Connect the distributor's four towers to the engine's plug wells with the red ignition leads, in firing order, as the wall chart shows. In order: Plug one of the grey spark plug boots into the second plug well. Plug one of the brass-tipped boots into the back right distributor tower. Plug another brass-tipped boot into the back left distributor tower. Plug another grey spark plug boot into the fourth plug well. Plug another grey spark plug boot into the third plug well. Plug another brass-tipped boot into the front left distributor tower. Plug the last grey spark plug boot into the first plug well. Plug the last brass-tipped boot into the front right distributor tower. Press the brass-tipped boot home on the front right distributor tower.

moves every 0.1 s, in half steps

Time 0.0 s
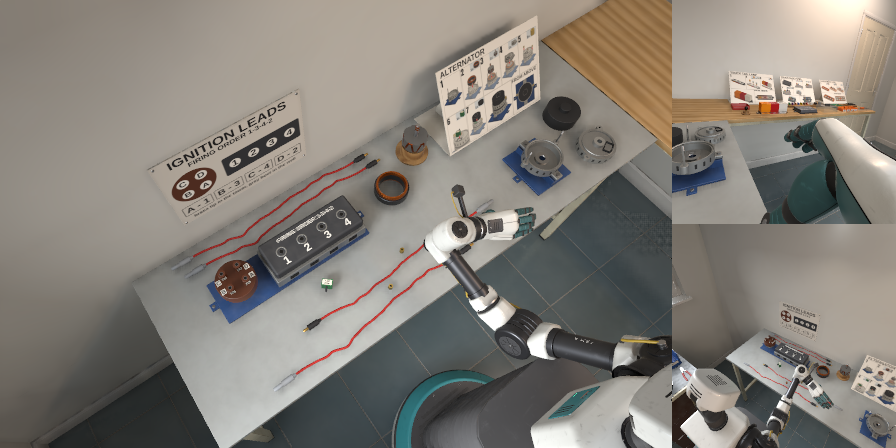C565 R614788390544573553589456485096t515488623i521606624m504606625r487607622l472604602e614797310

R501496497
R501490497
R501476497e501480502
R498458497e500460500
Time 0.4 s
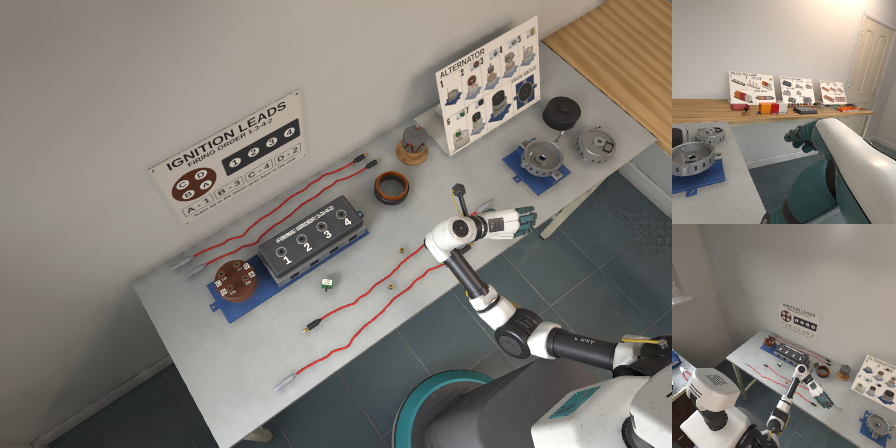C565 R614785390544573552589456486096t515488623i521606624m504606625r487607622l472604602e614796311

R498442497e500444500
R500442496e500446500
R501448497e501450502
R501460497e503456498
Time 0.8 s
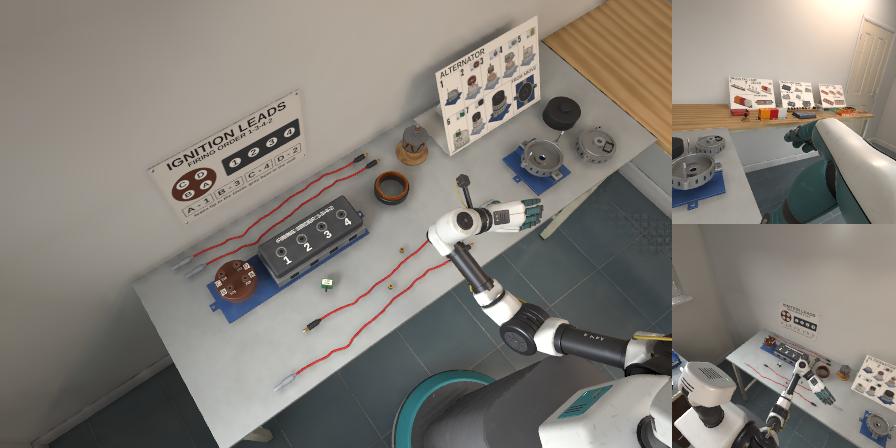C565 R614775390544573553589457486096t515488623i521606624m504606625r487607622l472604602e614785311

R499476498e505466497
hold
hold
hold
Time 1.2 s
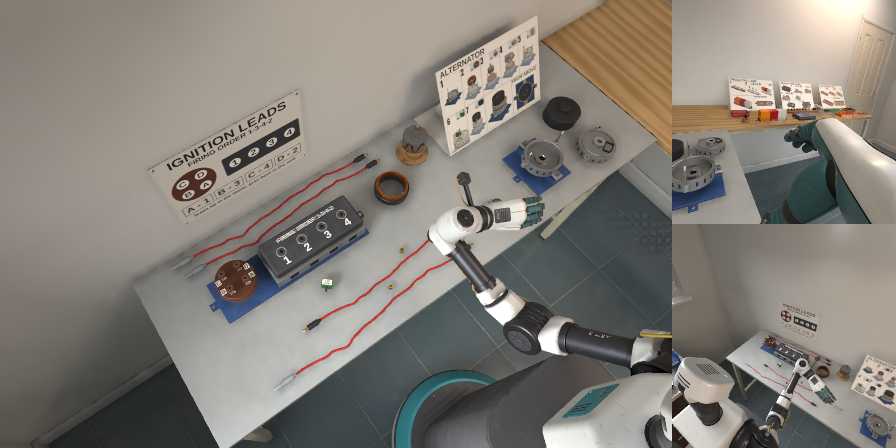C565 R614773390544573552589456486096t515488623i521606624m504606625r487607622l472604602e614781310

hold
hold
hold
Ri499500500m500490500r500497501
R500496496i497500500m500466493r500476499l501488505
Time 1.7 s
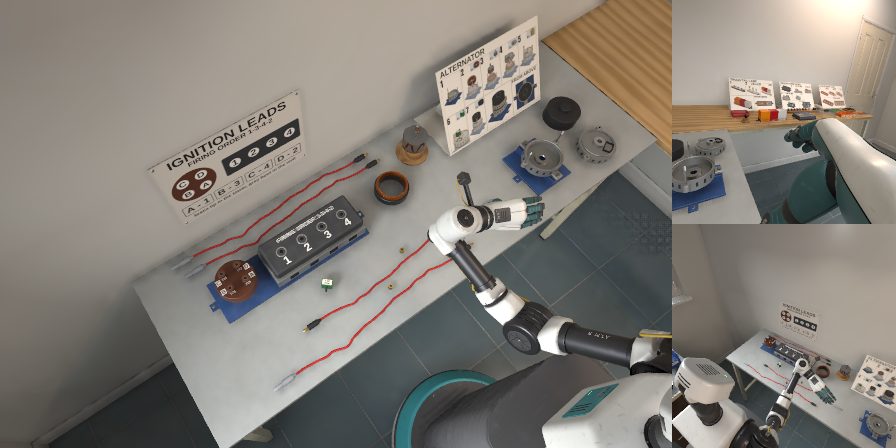C565 R614773390544573552589456486096t515488623i521606624m504604625r487606622l472604602e614781310

Ri495500500m501445471r501442481l504457504
Ri495500500m502451457r502440455l507437481
Rm502473461r503461449l506450456
Rm501492479r502489467l503478458
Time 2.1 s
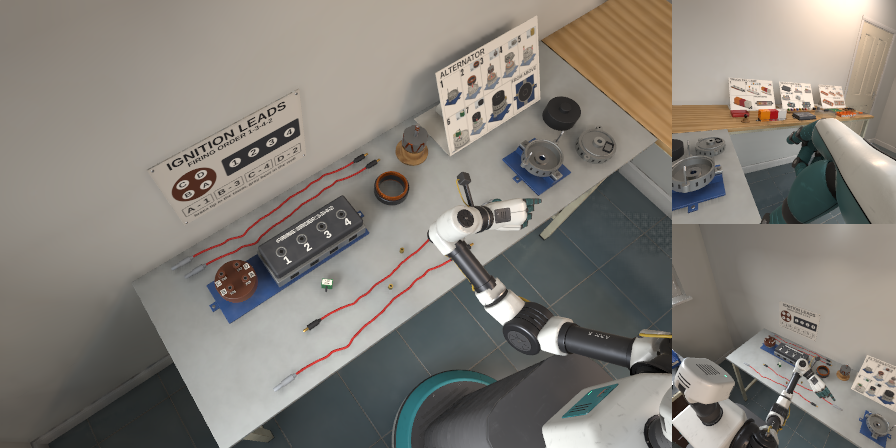C565 R614773390544573552589456485072t515488623i516605624m506545585r489541582l478541586e614781310

Rm501498493l500499477
Rm500499495r500500498l500500494
Rr500501496l500500495
R501496497t500503501i500494501
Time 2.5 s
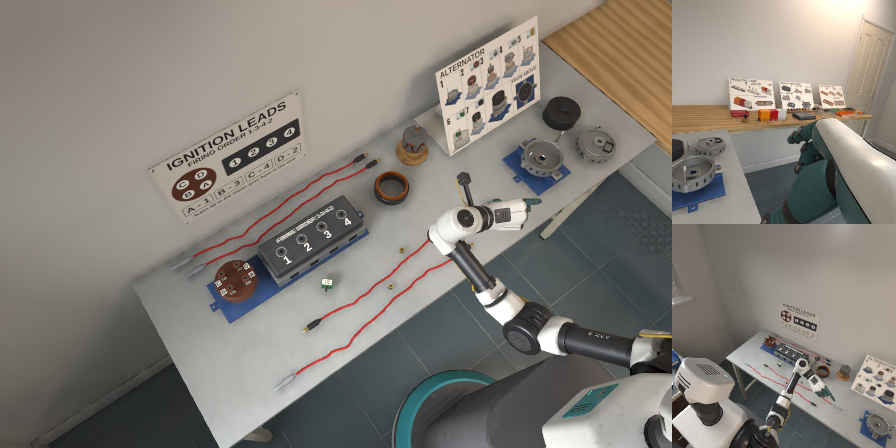C565 R614773390544573552589456486072t515488623i515605624m506543575r490540569l478538562e614781310

R506498501496496500500t500512501i500483498
R513500506487492501500t500511501i500483497r500500499
R520504509478488499500t500511500i500485489
R526512512474484500500t500509496i501487485
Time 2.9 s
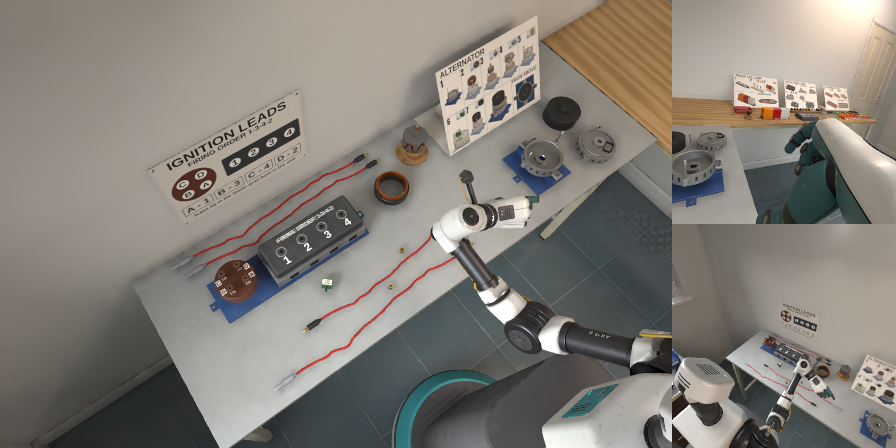C565 R616774391542577549589456493050t515500624i515586620m506543575r490540566l478539559e616782311

R527518513471482499500t500511490i501489488
R529520512471480499500t500513483i501490493
R526518512470478498500t500510485i501491498
R528516511470476498500t501511491i501495499
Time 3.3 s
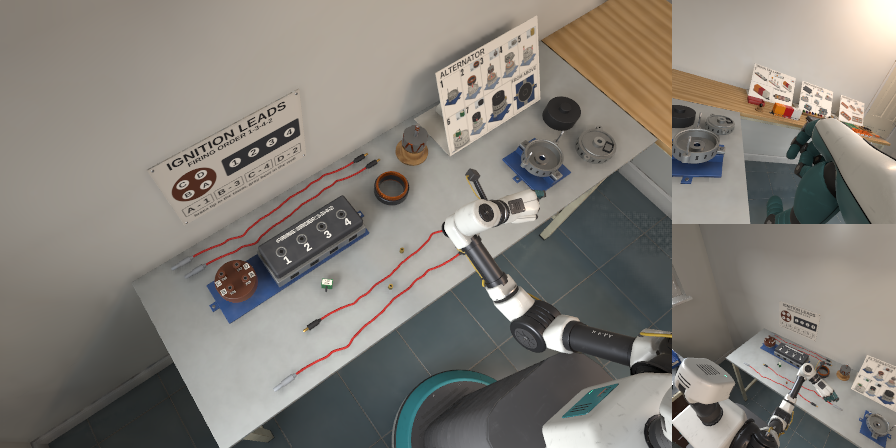C565 R622779394536585538589456514027t516515609i517571608m506543575r490540566l478539559e621785312

R526516512470476498500t501510497i500497500
R525516510473474498500t501504499i501495499m500500499r500500499
R523514509477476498500t500497500i500499500
R520510506479478497500t500501500
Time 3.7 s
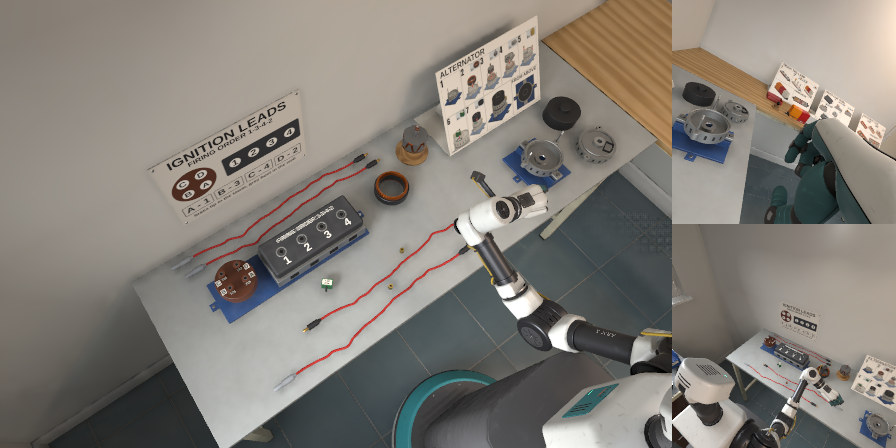C565 R627783396532591527584460537018t517522606i518566607m506543574r490540566l478539559e626787314

R512504504486486497500m500500501
R504500500t500503500r500500501
Rt501505499i501495499m500500499r500500499
Rt501501500i500500501m500501500r500500501
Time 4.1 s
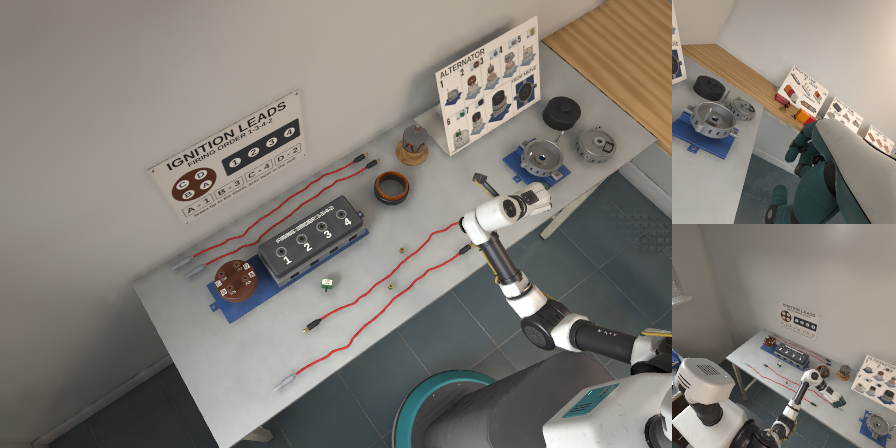C565 R628784397532592523581461544016t517524606i517567607m506543574r490540566l478539559e628788314

Rt501505499i501496499m500500499r500500499
Rt500500501i499503501m500500501r500500501
hold
R501494494
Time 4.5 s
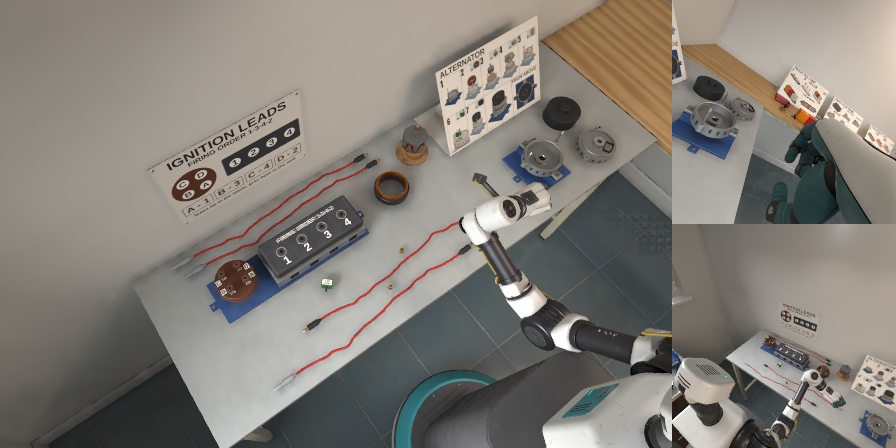C565 R628784396532592523581461544014t517526607i517568608m506543574r490540566l478539559e628788314

Rt500499500i500501500
R500494496
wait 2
B501500501
R500496496 B505502506
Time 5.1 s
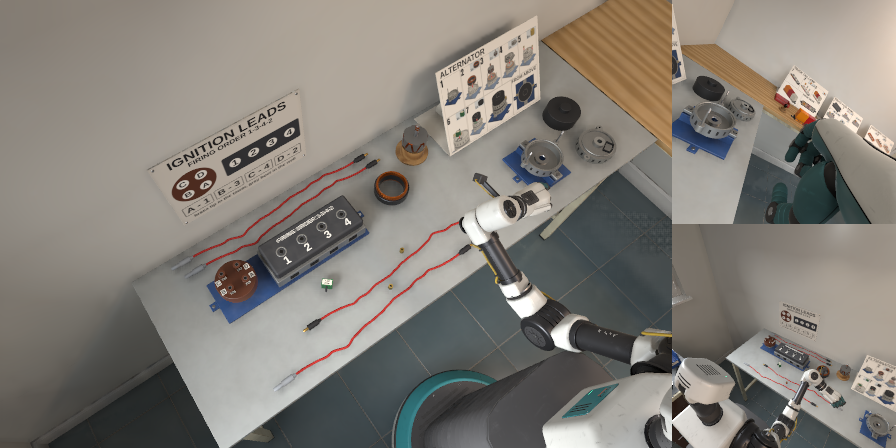C565 R628784396532592523581461544015t517526606i517568608m506543574r490540566l478539559e628788314

B512506514
B521510522
B528514530
B534517538
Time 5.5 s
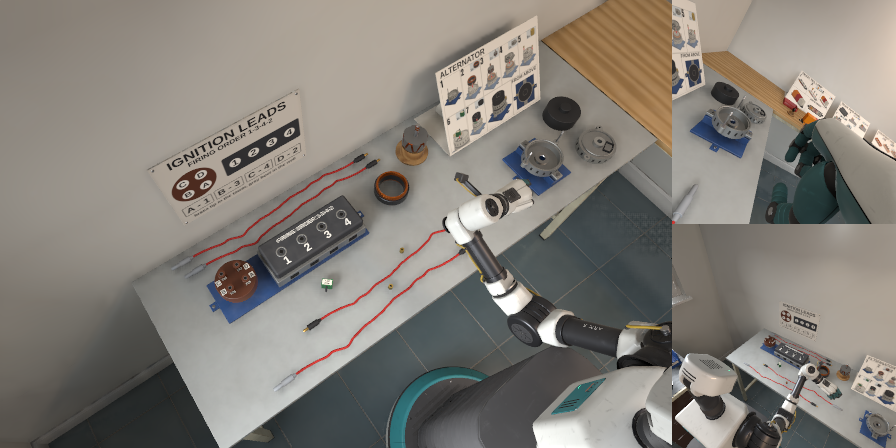C565 R613783399530592525578461549015t517526606i517568608m506543574r490540566l478539559e616788318

B540520545
B544522549
B546524551
B546525552
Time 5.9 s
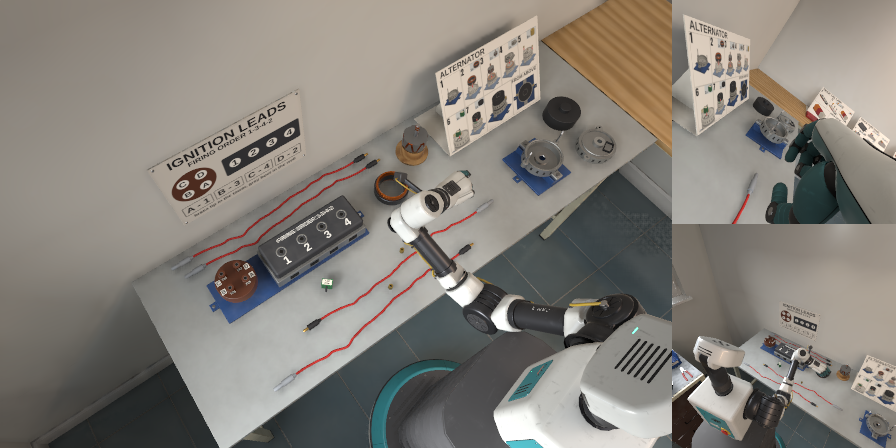C565 R574784405526592529571461559015t517526606i517568608m506543574r490540566l478539559e589788324

B546524552
B545523551
B542521548
B538519543
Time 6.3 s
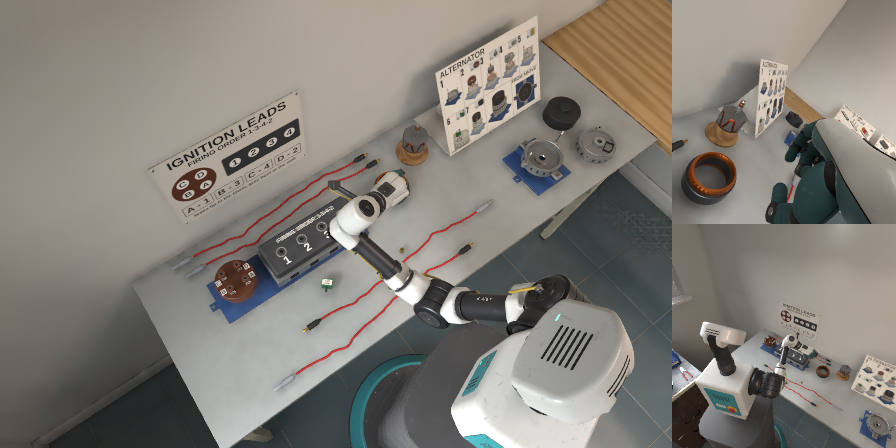C565 R532784404522592532561461569015t517526606i517568608m506543574r490540566l478539559e560788327

B532516536
B525513527
B517509519
B510505511
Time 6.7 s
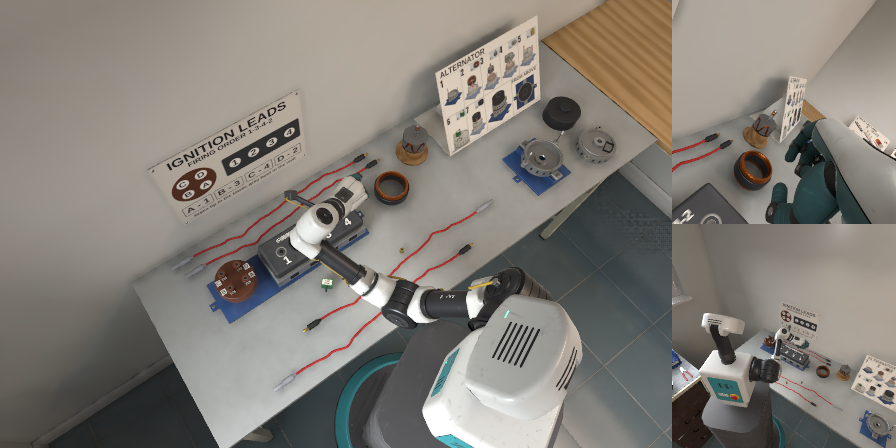C565 R508784401519592534555461574015t517526606i517568608m506543574r490540566l478539559e542788326

hold
hold
hold
hold
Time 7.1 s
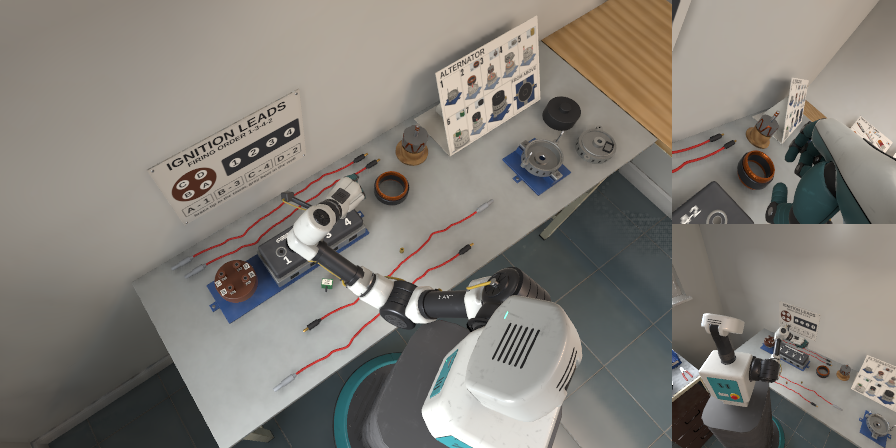C565 R507783401519592534555461574015t517526606i517568608m506543574r490540566l478539559e541788326

hold
hold
hold
hold
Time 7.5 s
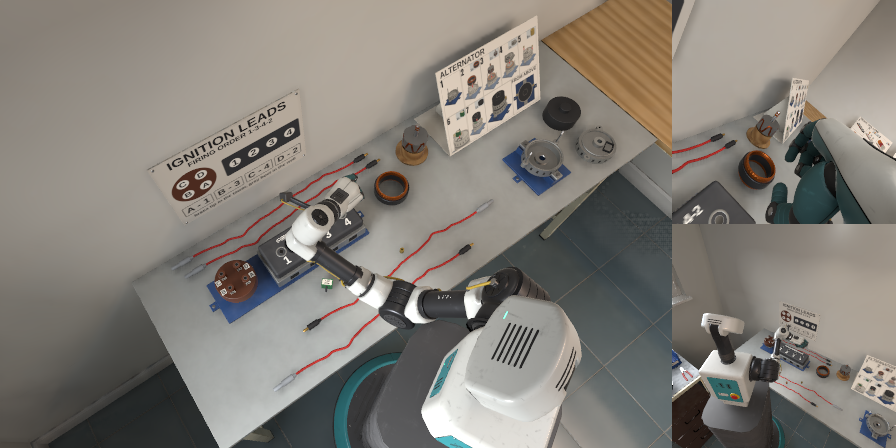C565 R506784401519592534555461574015t517526606i517568608m506543574r490540566l478539559e541788326

hold
R500510514495490496500
R497526533489482490500
R498538549483474487500
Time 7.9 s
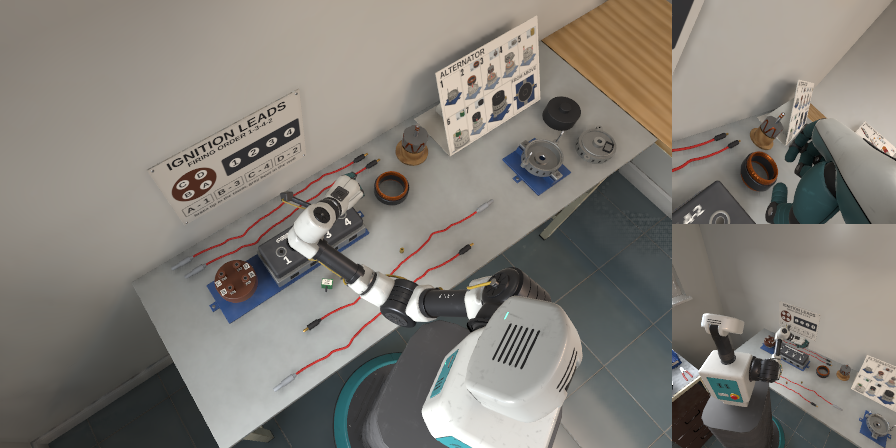C565 R506786404520593532549462578015t517526606i517568608m506543574r490540566l478539559e542788328

R499542555481470486500
R500544557480468487500
R502546556480466487500
R505544556480466487500
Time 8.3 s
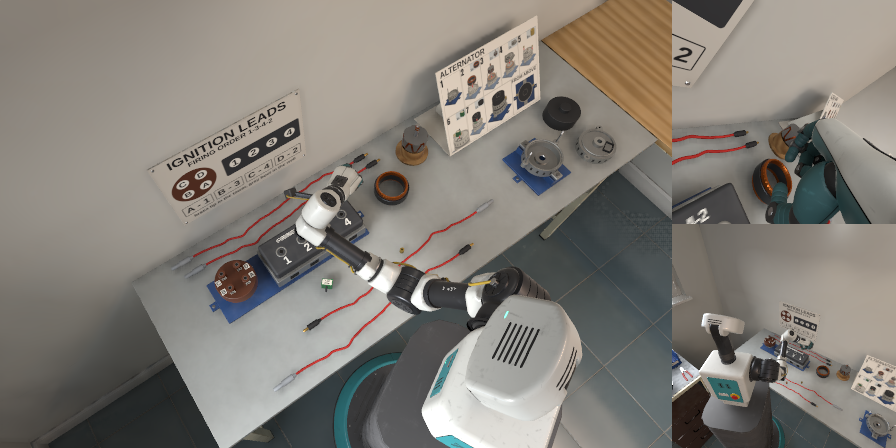C565 R506795415523594524528470591015t517526606i517568608m506543574r490540566l478539559e547788336

R509544556481466488500
R512544556481468488500
R515544557481468488500
R517544558480466491500
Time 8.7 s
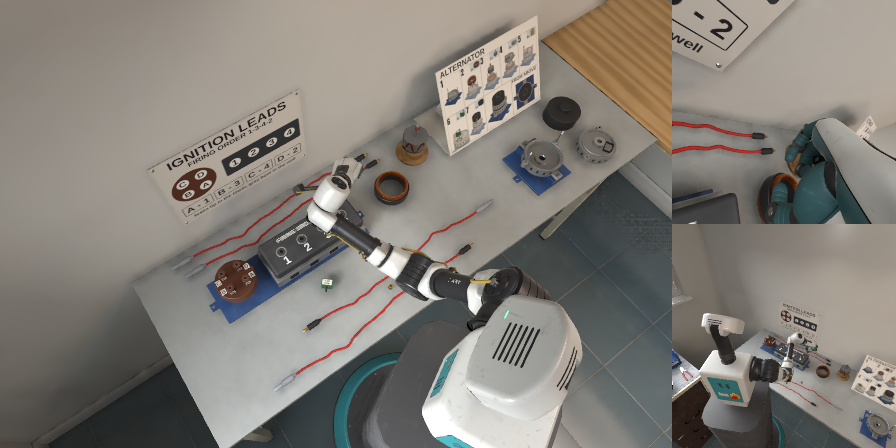C565 R508805426527595516505482598015t517526606i517568608m506543574r490540566l478539559e553787345

R522542557480466494500
R529542557480466494500
R533540560481464496500
R539538563482464497500
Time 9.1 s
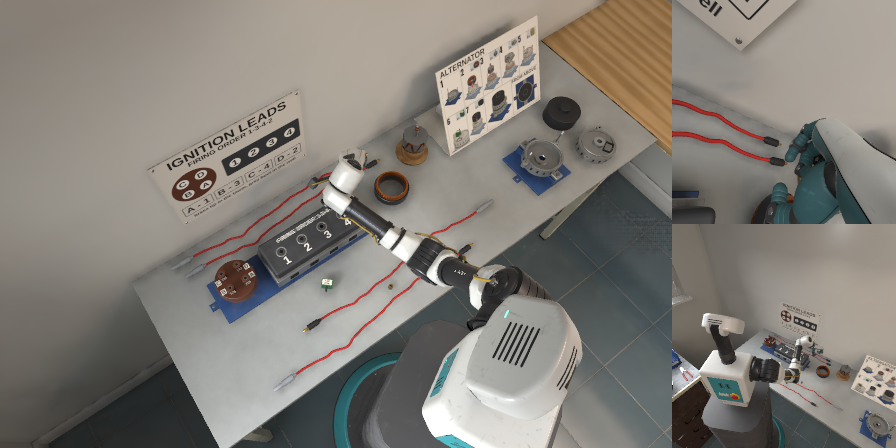C565 R514814438528595509481497598015t517526606i517568608m506543574r490540566l478539559e561785355

R543534565484464501500
R551530570485464502500
R558526572485464507500
R563520574490466511500
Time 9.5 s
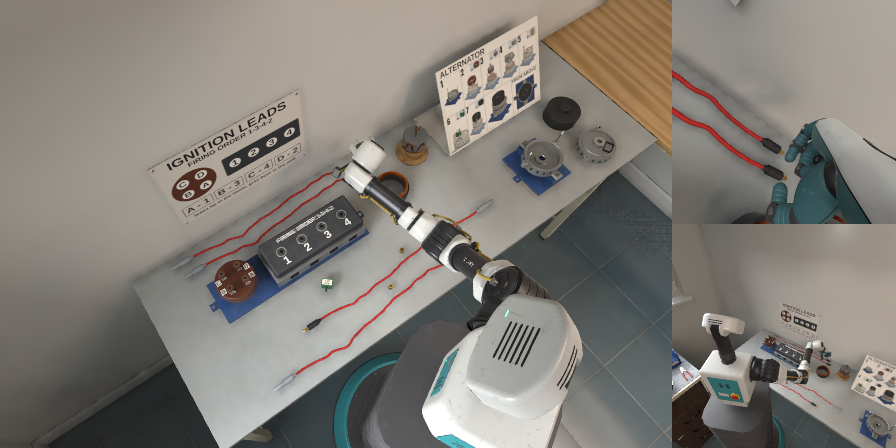C565 R523822452526596504458508590015t517526606i517568608m506543574r490540566l478539559e571780365

R564516571494470513500
R554516556499476513500
R539518539500484512500
R521512518
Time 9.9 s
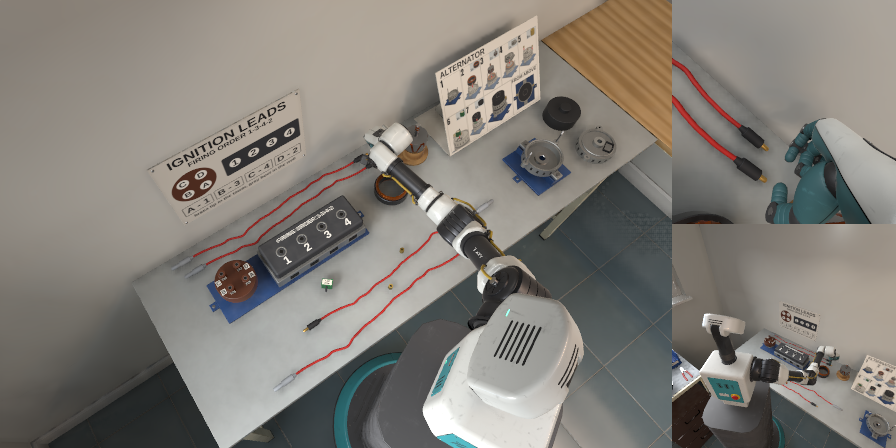C565 R533826463518598505443506582015t517526606i517568608m506543574r490540566l478539559e579774372

hold
hold
hold
hold
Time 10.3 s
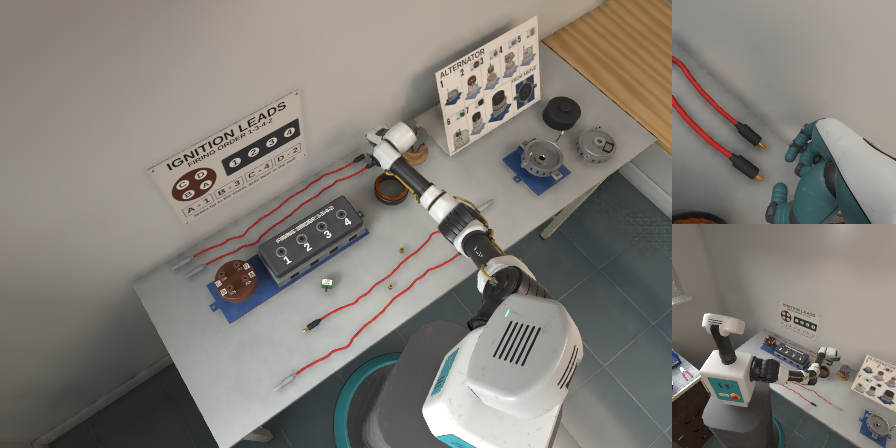C565 R534827465516598506442505581015t517526606i517568608m506543574r490540566l478539559e579773372

hold
R494514494500498500500
R488532489
R484544486500500500500
R487544487
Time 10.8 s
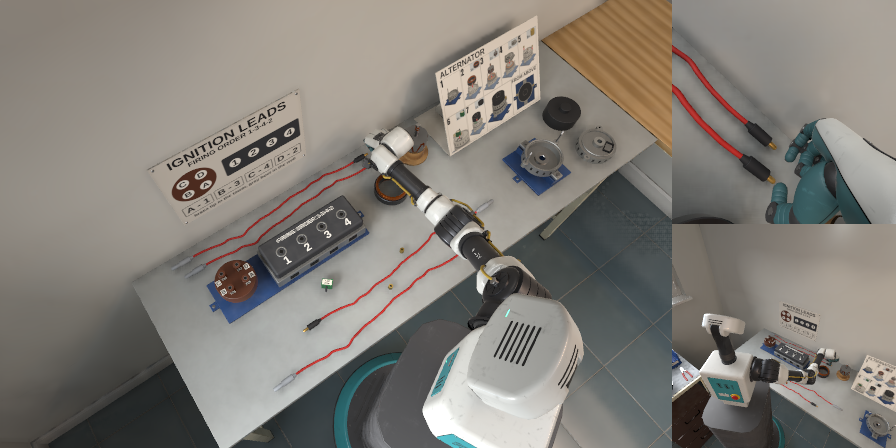C565 R532832463516598505442505581015t517526606i517568608m506543574r490540566l478539559e576774371

R489542490
R496538493500500500500
R500528496
R501518497
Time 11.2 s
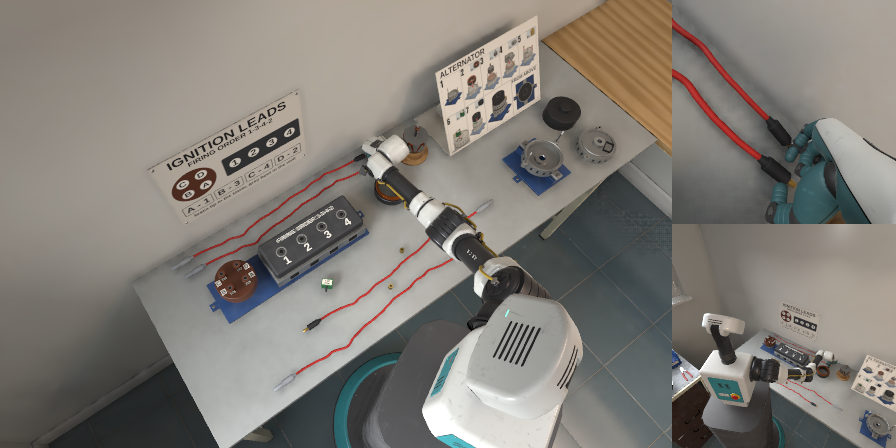C565 R531840463516599505442505581015t517526606i517568608m506543574r490540566l478539559e571774370

R500512493
R502510492
hold
Ri500499501
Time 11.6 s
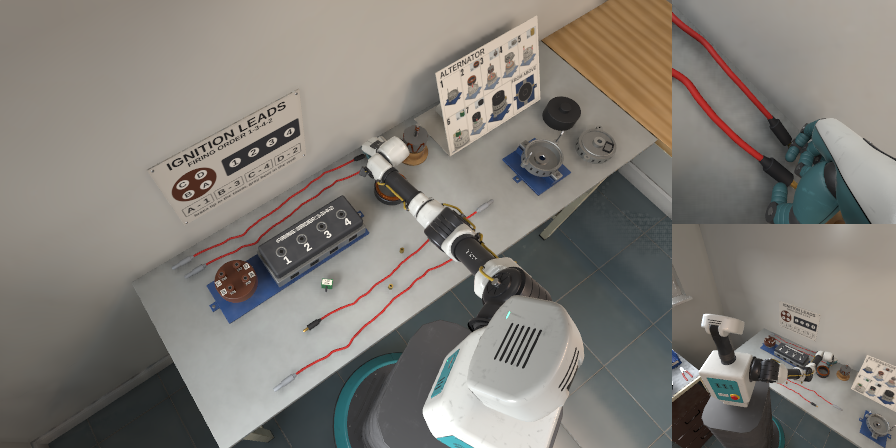C565 R530841463515599506442504581015t517526606i517569607m506543574r490540566l478539559e570774370

hold
Rt500505500i500496501
Ri500495500
hold
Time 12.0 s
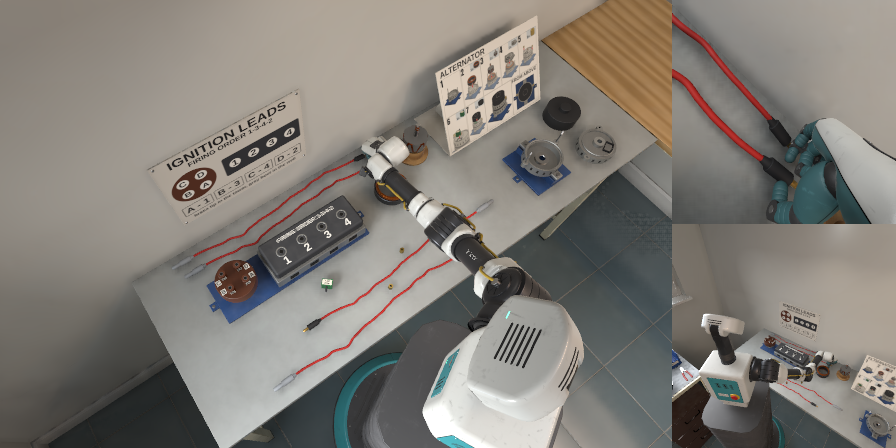C565 R530840463515599507442503581011t517529607i517567608m506543574r490540566l478539559e570774370

Ri500495500
Rt500499500i500495500
Rt500496500i501495500
Ri501495500
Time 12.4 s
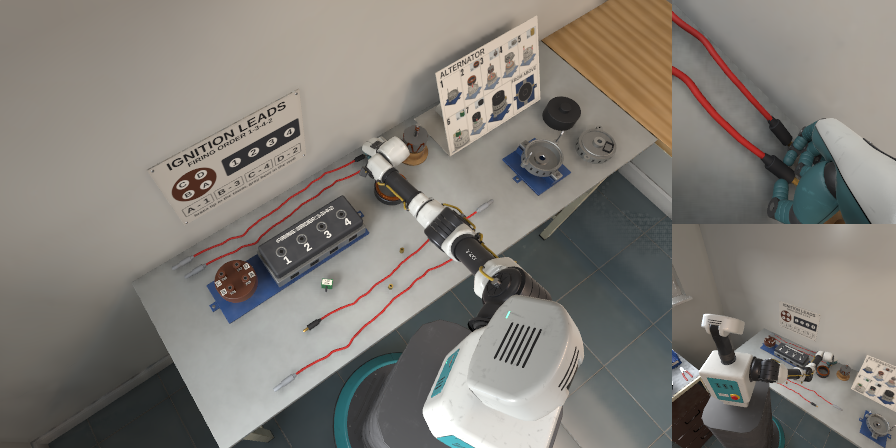C565 R530841463516599506442504581008t517529607i518561607m506543574r490540566l478539559e570774370

Ri501496501
Ri500496501
Ri500496501
Ri500496501
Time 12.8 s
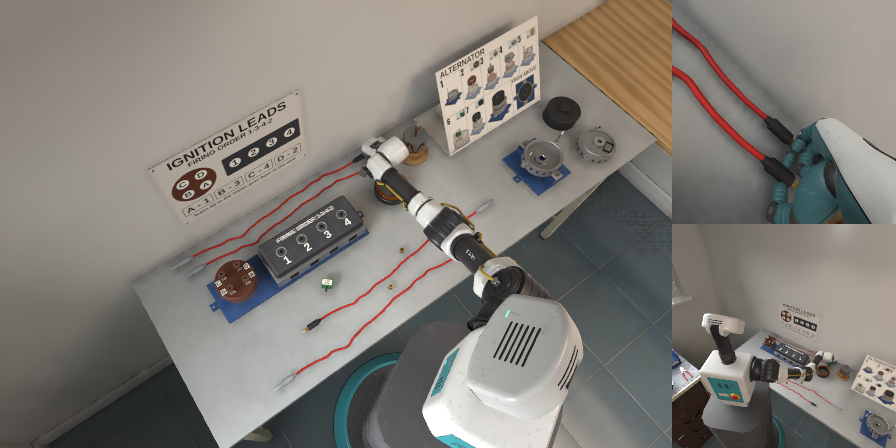C565 R530841463516599506442505581008t517526607i519557608m506543574r490540566l478539559e570774370

Rt500503499i500498499
Rt501511496i502492495m500500498r500500498l501500499
Rt502518492i503487490m500500497r500500497l501500497
R503502493t502519491i503484489m500500497
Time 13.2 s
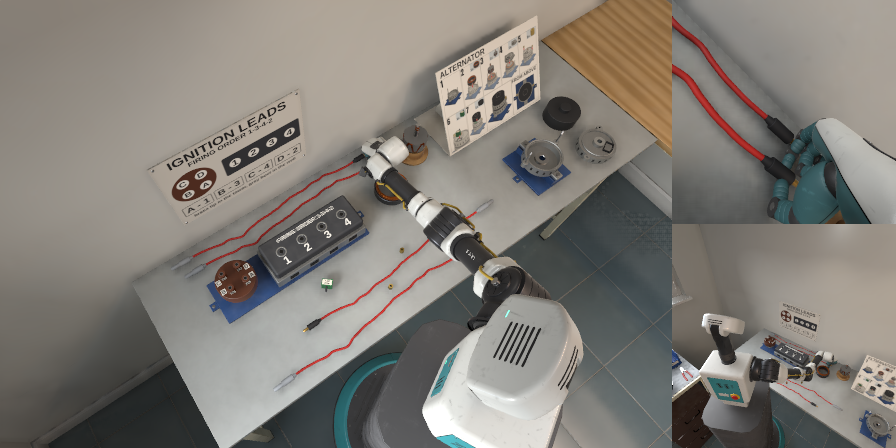C565 R530841463516599506442505581003t518531606i519556607m506543573r490540565l479539558e570774370

Rt502516492m500500497r500500497l501500497
Rt502516492i504482489m500500497r500500497l501501497
Ri503482489m500500497
Ri503482490m500500497r500500497l500500498
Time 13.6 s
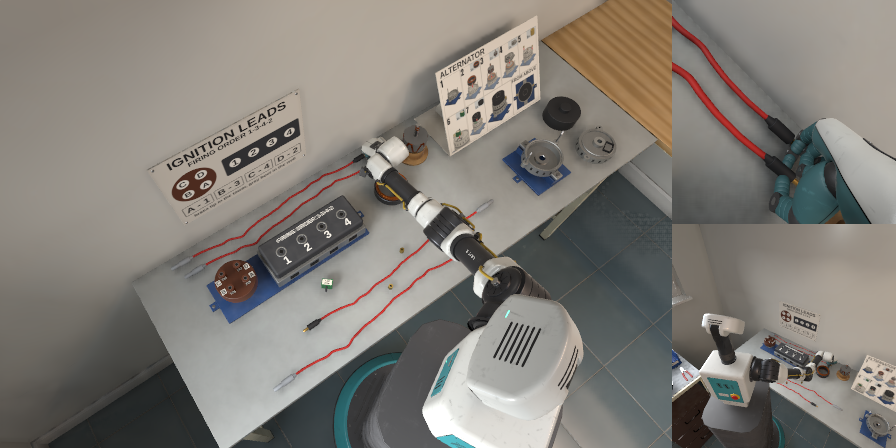C565 R530841463516599506442505581000t518534605i519555607m506543569r491540561l480540554e570774370

Rm500500497r500500497l500500498
R500490493
R494476487i504482488m500500497r499501498l500501498
R476468477m500500497r499501498
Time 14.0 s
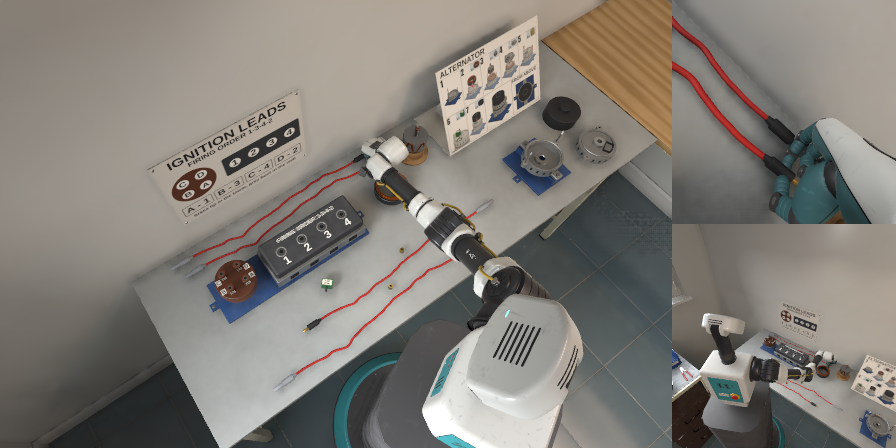C565 R530840462516599505442505581000t518534606i519554608m506543566r490540558l479540552e571775370

R457470466t501510494i503486491
R440482453t500505497i502490494m500501498r500501498l500501499
R434490447t500504497
R434500447i502490494m500501499r500501499
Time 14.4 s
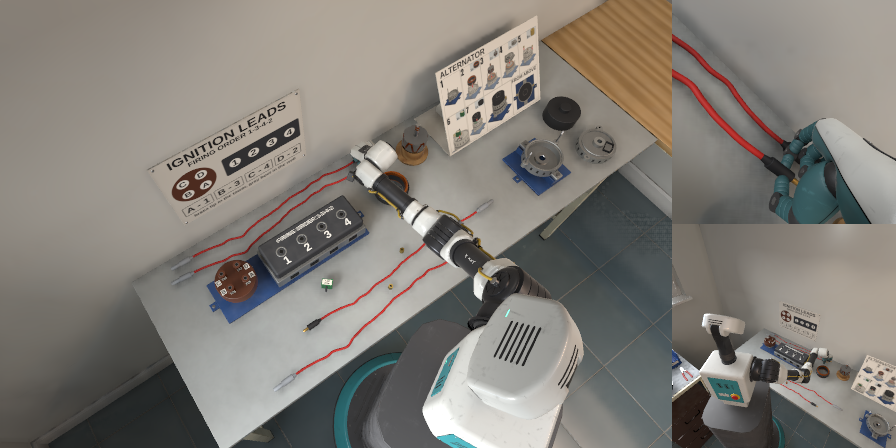C565 R520837455516599505442505581001t518534606i520555608m506544563r490541556l478541551e569779365

R441508455r500502499l500501500
R458518467
R477524482
R492518491
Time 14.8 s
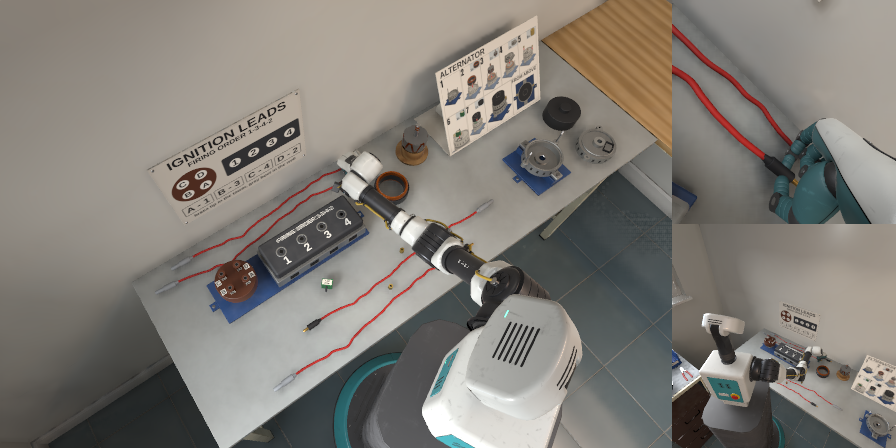C565 R510840448517599505442506581001t518534606i519555608m506545562r490543555l478542551e563780361

R500508496
Rt500505497
Rt500508495i502488492
Rt500510494i503486491
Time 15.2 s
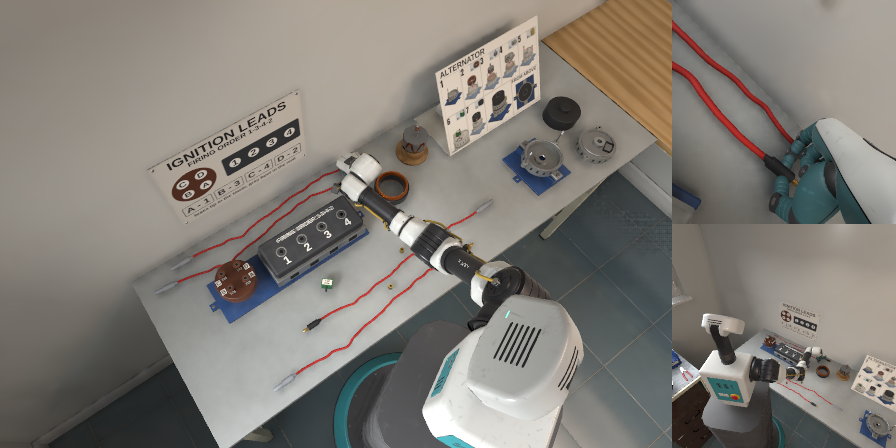C565 R510841448516599505442505581001t518534606i519555608m506545562r490543555l478542551e562780361

Rt500506497i501491495
Rt500501499i499498499
Rt501498500i500502500
Rt501496500i500504500
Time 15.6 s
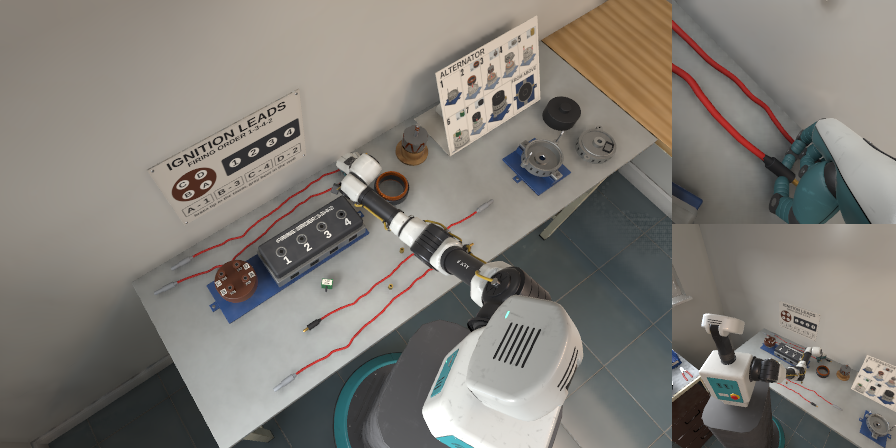C565 R510841448516599505442505581003t518533607i519556607m506545562r490543555l478542551e562780361

Rt500493500i499510500m500500502r500499501l500499501
Rt499489499i498516501m500499506r500499502
Rt498489500i497517501m500498507r500498506l500499504
Rt499497500i497514501m500499507r500499504l501497505
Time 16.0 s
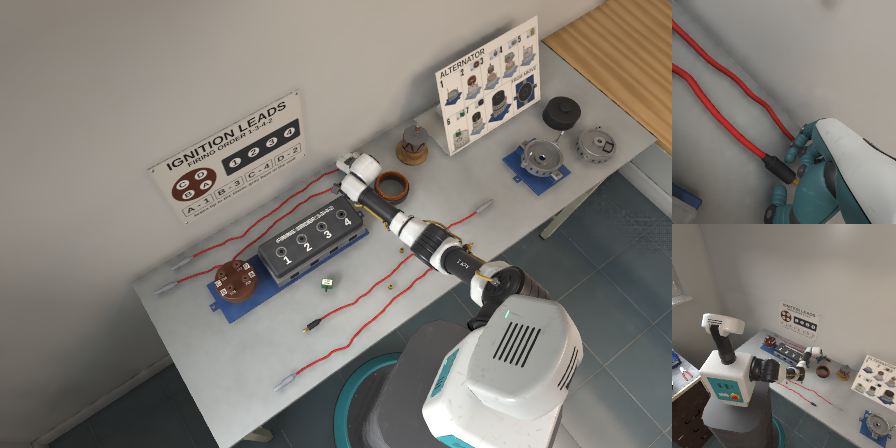C565 R510841448516599505442505581019t517522606i517569607m506543568r490542558l478541552e562780361

R502500496t500502500i498509500m500500506r500499507l501498506
Ri499506501
Ri499503502r500499504l500501503
Ri499501502m500500501r500500502l500500502
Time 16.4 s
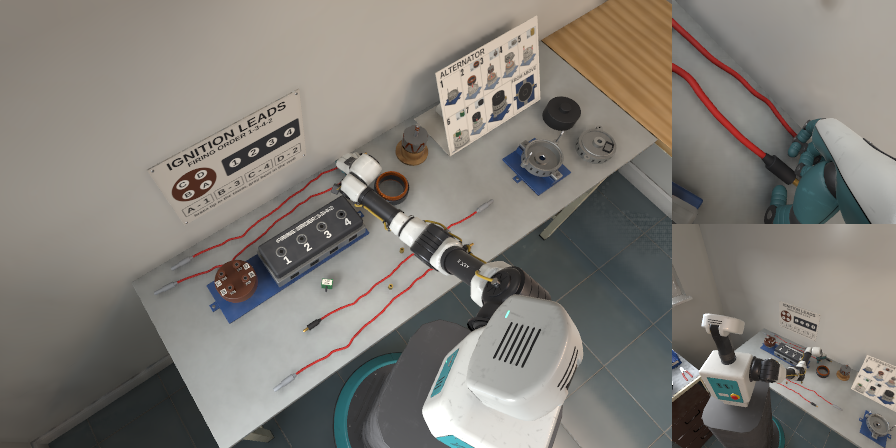C565 R510841448516599505442505581021t517523606i516575606m506543573r490541565l479539558e562780361

Ri500500502
Ri500499502r500500501
Ri500498502
Ri500498502
Ri500498502
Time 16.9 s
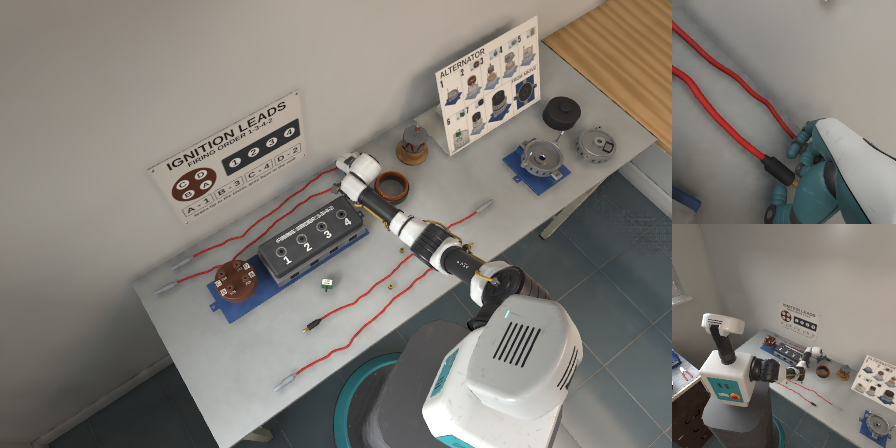C565 R510841448516599506442505581020t517524606i516574608m506543574r490540566l478539560e562780361

Ri500497501
Ri500497501
Ri500497501
hold
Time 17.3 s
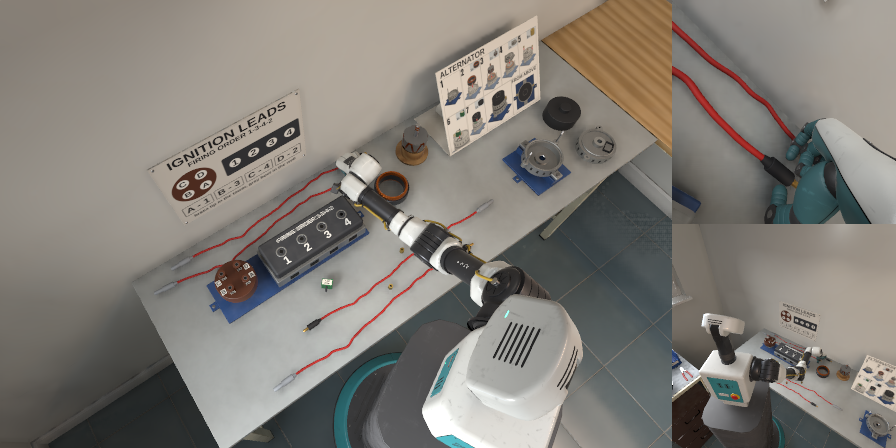C565 R510841448516599506442505581018t517524606i517570608m506543574r490540566l478539560e562780361

hold
R504502495
R504498495
R504494495
R504486495
R504476495
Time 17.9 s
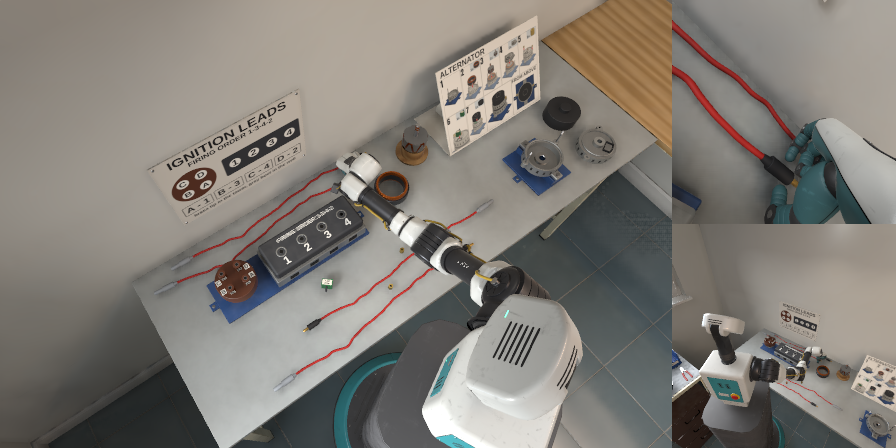C565 R510840448516599505442505581018t517524606i517570609m506543574r490540566l478539560e562780361

R502460496i500500499
R502460496
R501472497
R501488497
